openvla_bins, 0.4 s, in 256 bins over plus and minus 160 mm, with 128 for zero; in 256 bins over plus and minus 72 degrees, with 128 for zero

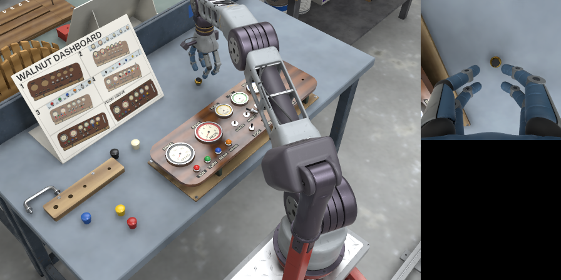R -20 -245 1725, -1 72 69, -59 -56 58, 37, tips 18 -27 146, 18 27 147, -18 27 146, -18 -27 147. Base. Camera 1184, 0 -67 -74

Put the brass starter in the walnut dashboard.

124 131 139 132 129 126 75 128 128 128 128 128 128 128 128 128 128 128 128 128 128 128
